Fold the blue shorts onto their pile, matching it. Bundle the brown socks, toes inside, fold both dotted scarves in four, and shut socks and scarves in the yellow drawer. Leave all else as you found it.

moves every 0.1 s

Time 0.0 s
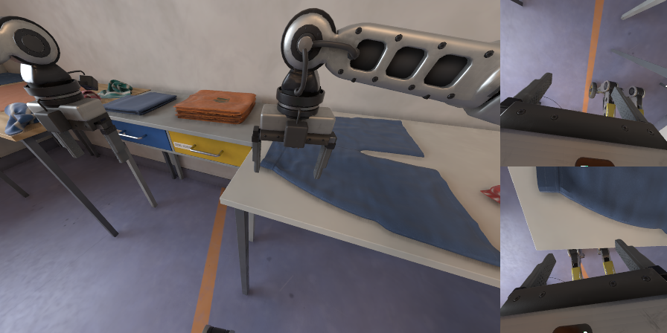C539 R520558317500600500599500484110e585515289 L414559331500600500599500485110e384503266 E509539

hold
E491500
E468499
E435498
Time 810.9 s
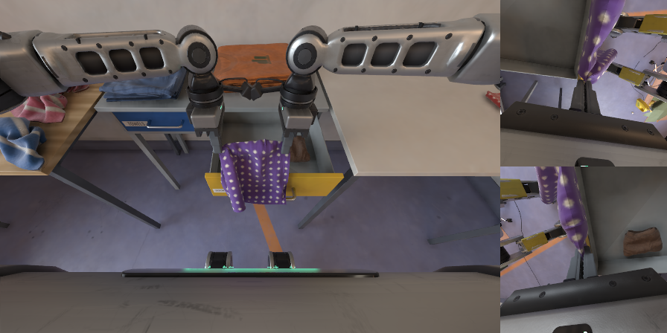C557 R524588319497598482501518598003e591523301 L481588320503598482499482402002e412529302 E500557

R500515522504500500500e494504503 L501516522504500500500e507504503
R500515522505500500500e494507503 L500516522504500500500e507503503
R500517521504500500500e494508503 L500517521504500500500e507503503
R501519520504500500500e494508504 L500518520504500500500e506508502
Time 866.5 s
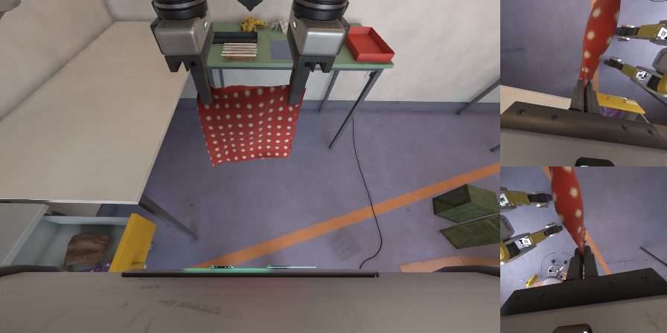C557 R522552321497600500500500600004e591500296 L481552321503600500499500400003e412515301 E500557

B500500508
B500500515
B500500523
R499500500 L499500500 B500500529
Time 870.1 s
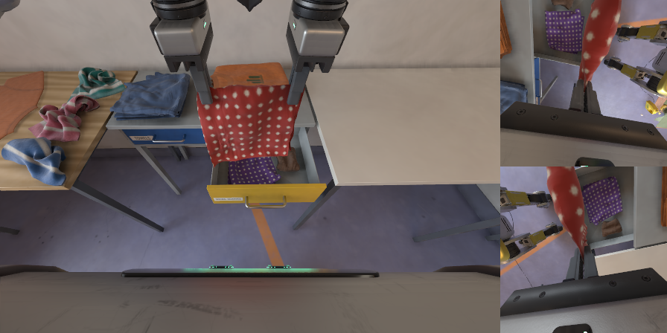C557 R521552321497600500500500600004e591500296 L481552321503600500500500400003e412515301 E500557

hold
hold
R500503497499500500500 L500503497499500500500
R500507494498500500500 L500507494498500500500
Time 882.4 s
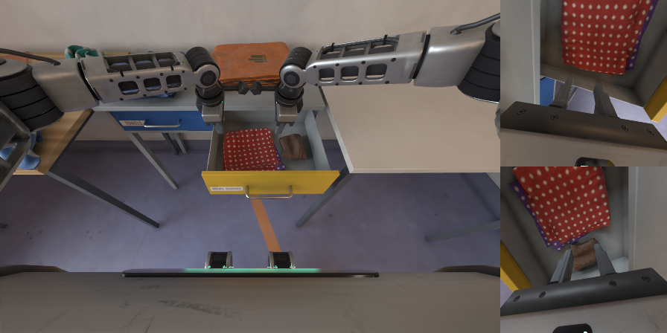C557 R525600355496598521499479598039e583525305 L477600355503598522500522402039e417537303 E500557

R506475485494500500500e509484496 L493475485494500500500
R506478487495500500500 L494478487495500500500
R505484490496500500500 L495483491496500500500
R503489493497500500500 L497489493497500500500
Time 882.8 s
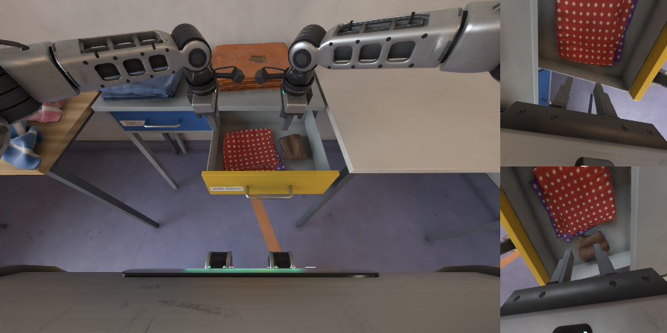C557 R527593350496599515499485599039e587520303 L475592350503599516500516401039e413533302 E500557

R501494497
L500498499
hold
hold
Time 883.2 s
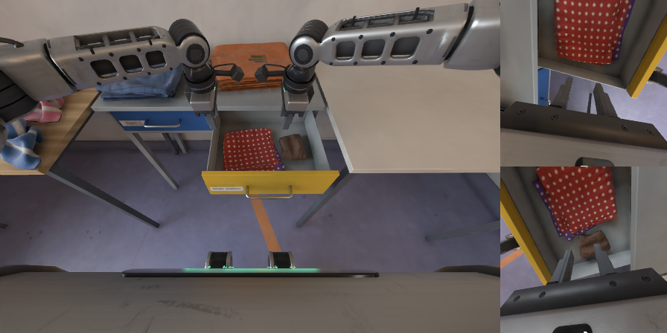C557 R527591349496599514499486599039e587519303 L475591349503599515500515401039e413532302 E500557

R500500497 L497497498499500500504
R500500493502500499496 L492493495499500500512
R499500487504501499500 L487488492499499501500
R498500483505501499495 L483484489499499501509
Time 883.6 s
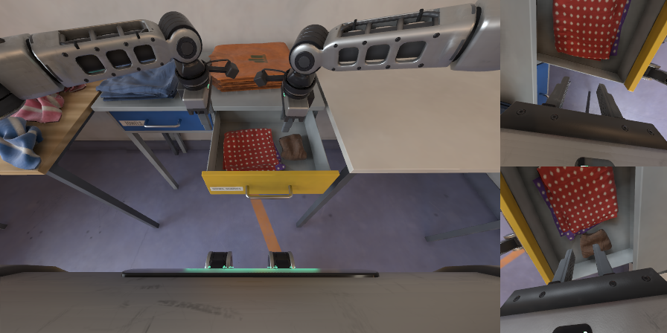C557 R527591345498598518500482598030e589518302 L471587347502599513501513401060e410531300 E500557

R498499480506500500500 L481481487
R498499477506500500495 L479480485499499501510
R498499476506500499500e505491496 L479481484
R498499475506500499496 L480482484498499501509
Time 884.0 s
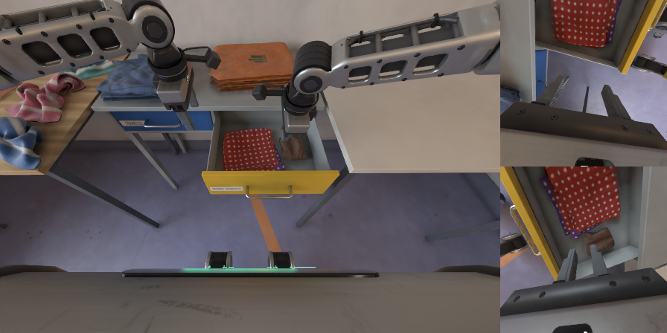C557 R526591335498596527500473596021e592516300 L462579340501599512502512401079e401527295 E500557

R498499475506500499500 L480484482
R499500474506501499494 L481485482499499501507e484490486
R498502472507500499500 L481486481499499501500
R497505470507500499495 L481487479498499500508
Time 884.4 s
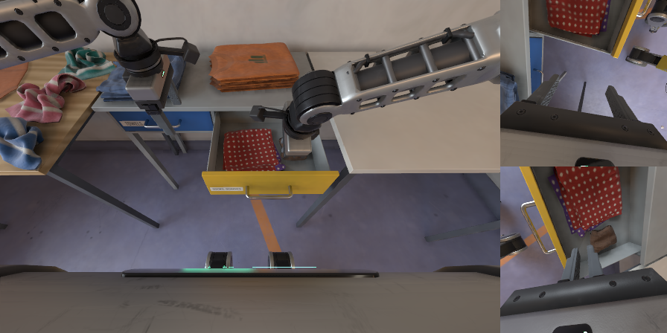C557 R525591325499593535500465593015e593515299 L454573333500599511503511401086e394524289 E500557

R497511467507500500500 L480488477498498500500
R497515465507500500497 L480488477499498500507
R497518467507500500500 L482489478499498500500
R497519473508500500495 L485491480499498500504
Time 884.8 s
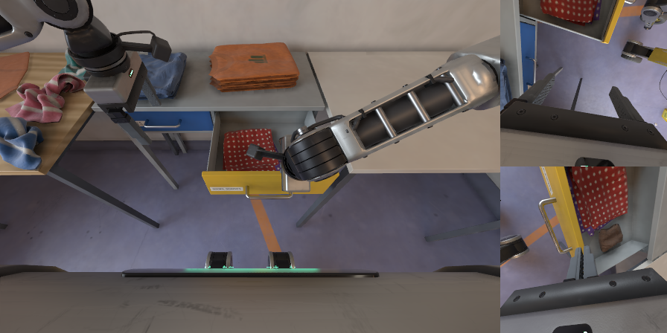C557 R524598309499588547500453588000e589520302 L445568322500600509506509401105e386523280 E500557

R498520483507500500500 L488494485
R498520492506500500500e484519506 L492496490499499500500
R499520498506500500500e487516505 L494497493
R499521501505500500500 L495497495
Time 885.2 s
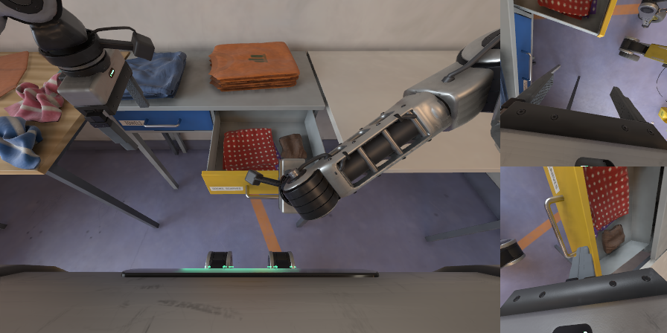C557 R523605306499584555500445584000e582529305 L442565318500600508507508401105e383522274 E500557

R499522501505500500500 L496497496
R500523501505500500500 L497499497
R500521501504500500500e496524497 L498499498
R500518501503500500500e502524495 L499499499
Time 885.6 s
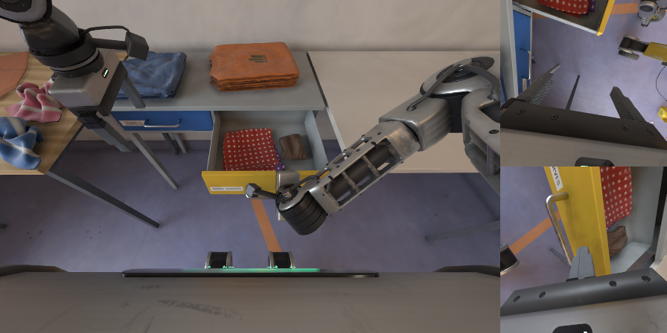C557 R523616307499580561500439580000e579538305 L441565317500600508507508401105e381522273 E500557

R500513501503500500500e502518496
R500509501e500511497 L499500500
R500505500
hold
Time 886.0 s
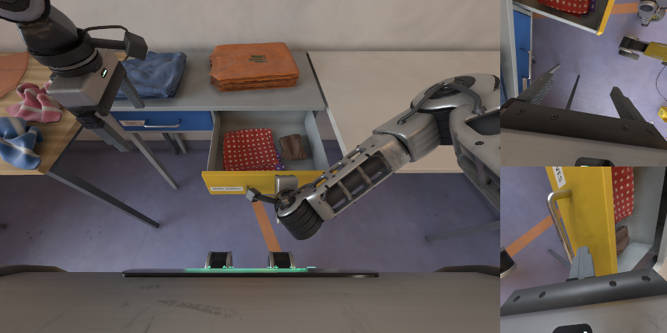C557 R523619307499578562500438578000e580544304 L440565317500600508507508401105e381522272 E500557

hold
hold
R500500503501500500500
R500500507e505504497
R500500512502500500500e509508494
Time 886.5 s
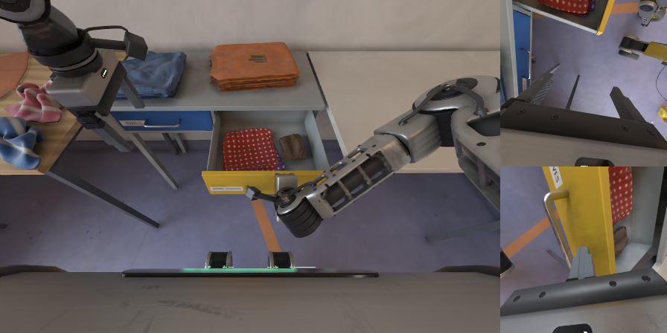C557 R523619308499578563500437578000e580544303 L440565317500600508507508401105e381522272 E500557

R500501515503500500500
R500501518504500500500
R500501521504500500500
R500501522504500500500
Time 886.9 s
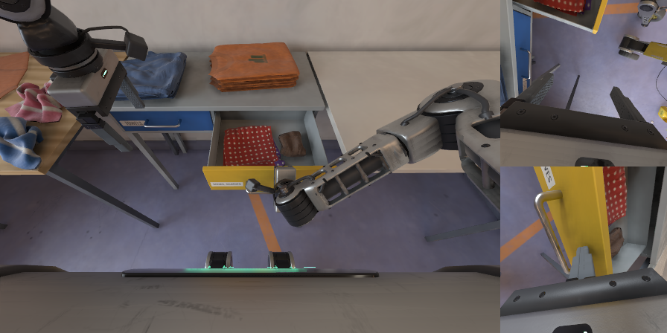C557 R523620317499574567500433574000e582545302 L440565317500600508507508401105e381522272 E500557

R500501521503500500500
R500501521503500500500
R500502522504500500500
R500502521504500500500
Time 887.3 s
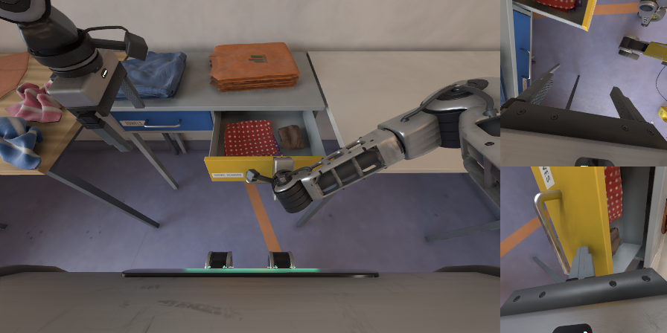C557 R523620326500570571500429570000e583544302 L440565317500600508507508401105e381522272 E500557

R500502520504500500500
R499501520504500500500
R499501521504500500500e503507497
R500501521504500500500
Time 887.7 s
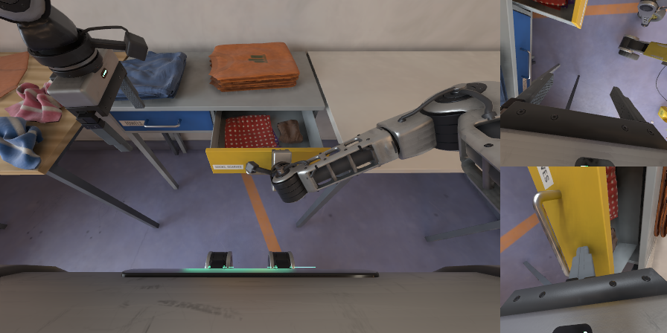C557 R523620334500566575500425566000e583545302 L440565317500600508507508401105e381522273 E500557

R500502521504500500500
R500502520504500500500
R500502520504500500500
R500502521504500500500
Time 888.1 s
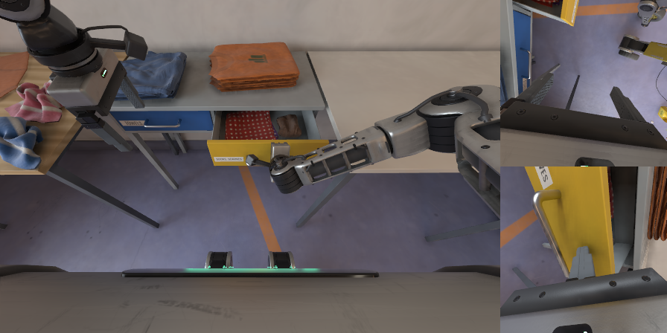C557 R523621342500561579500421561000e583547302 L440564317500600508507508401105e381522273 E500557

R500502521504500500500
R500501520504500500500
R500502520504500500500e494500502
R500502520504500500500
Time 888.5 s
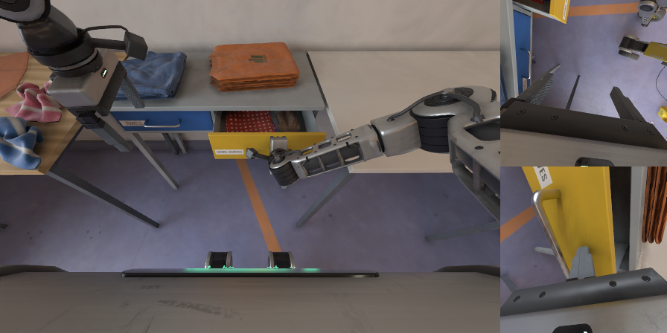C557 R522621352500556583500417556000e581548302 L440565317500600508507508401105e381522273 E500557

R500501521504500500500
R500502520504500500500
R500502520504500500500
R500502520503500500500
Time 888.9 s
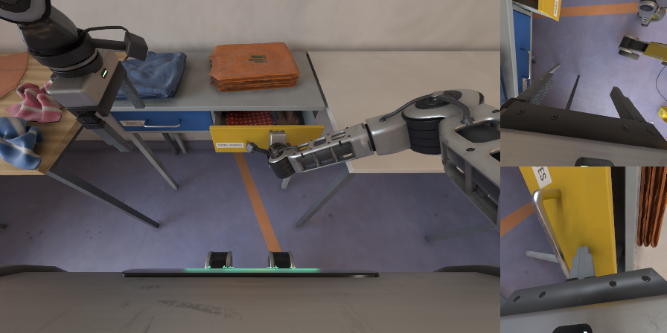C557 R522622360500551586500414551000e578549303 L440565317500600508507508401105e381522273 E500557

R500502521503500500500
R500502521503500500500e492501502
R500501520503500500500e492501502
R500501520504500500500e492503501
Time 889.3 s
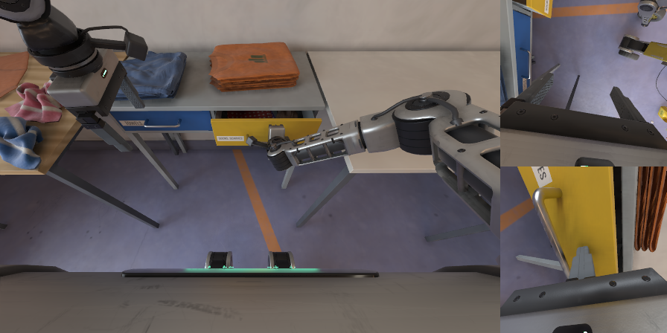C557 R522622369500547588500412547000e575550303 L440565317500600508507508401105e381522273 E500557

R500501520504500501500e491504501
R500501520
R500501520502500500500
R500501519
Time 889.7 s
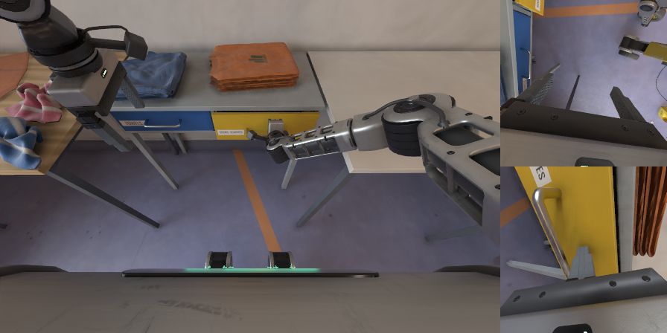C557 R522622377499543590500410543000e572551304 L440564317500600508507508401105e381522273 E500557

R500501519501500500500
R500501518501500500500
R500501515501500500500
R500500510501500500500
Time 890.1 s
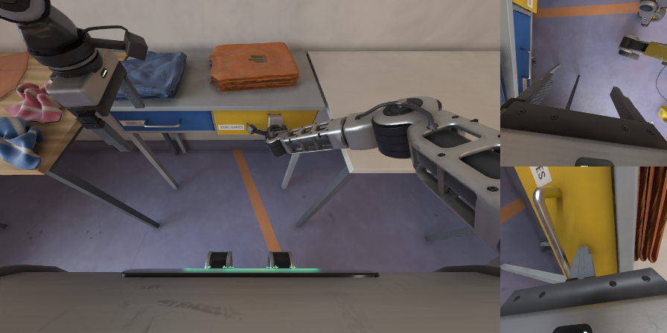C557 R522623384500542591500409542000e568553304 L440565317500600508507508401105e381522273 E500557

R500500507
hold
R500500502
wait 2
R500500502
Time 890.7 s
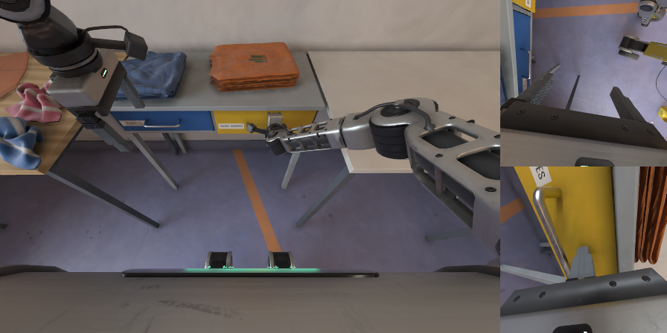C557 R522623386500541591500409541000e567553304 L440565317500600508507508401105e381522272 E500557

R500500503
R500500504501500500500
R500500504
R500500504
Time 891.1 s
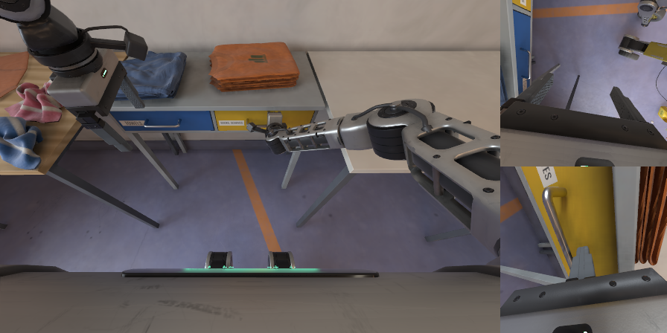C557 R522623388500541591500409541000e566554303 L440565317500600508507508401105e381522272 E500557

R500500505
R500500506501500500500
R500500505
R500500504
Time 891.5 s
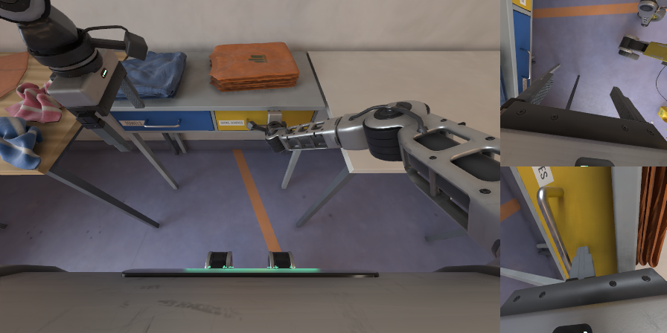C557 R523623390499540592500408540000e565555303 L440565317500600508507508401105e381522272 E500557

R500500504
R499500503
R500500502
R500500501
hold
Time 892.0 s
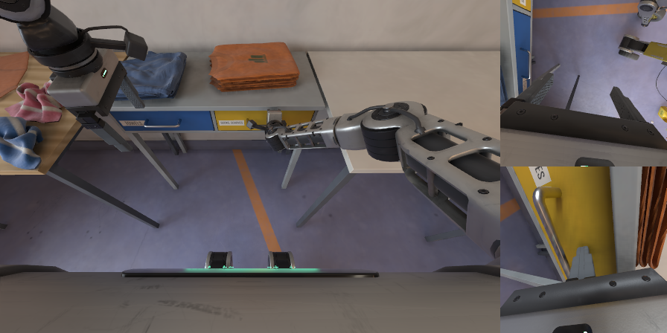C557 R522623391500540592500408540000e564555303 L440565317500600508507508401105e381522273 E500557

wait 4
R500500502
R500500503
R500500504
R500500505
hold
hold
R500500500
R500500494e504496501
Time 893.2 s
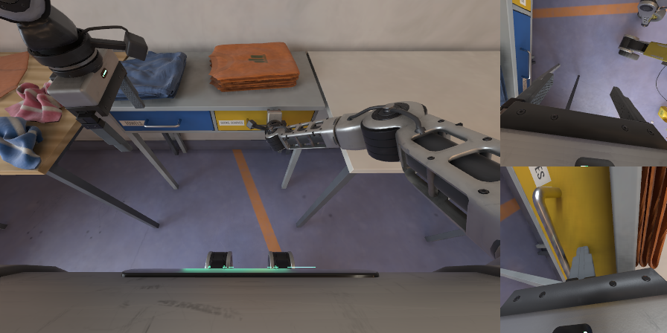C557 R522623391500540592500408540000e564555303 L440565316500600508507508401105e381522272 E500557

R500500483499500500500e509493502
R501499475
R502499471498500500500 L501500500
R501499469498500500500
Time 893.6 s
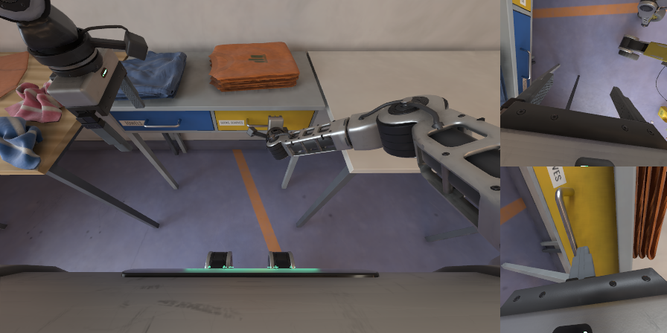C557 R523622381500541591500409541000e570552303 L440564317500600508507508401105e381522273 E500557

R501497469498500500500
R501497470498500500510e513494499
R501496471496500500509e512490500
R502494471492500500512
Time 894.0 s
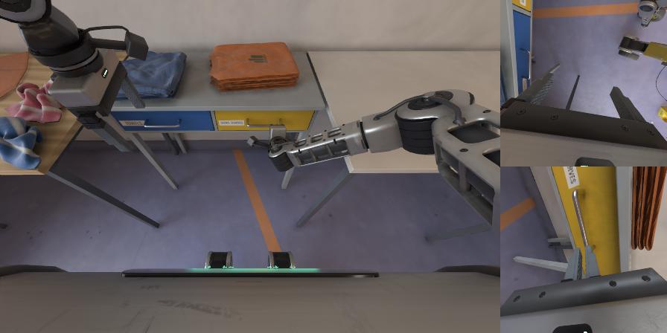C557 R523621366499547588500411547011e576549303 L441565317500600508507508401105e381522273 E500557

R506487471490500500500
R509481471488500500514
R512474472487500500500
R514470473487500500513e524465496
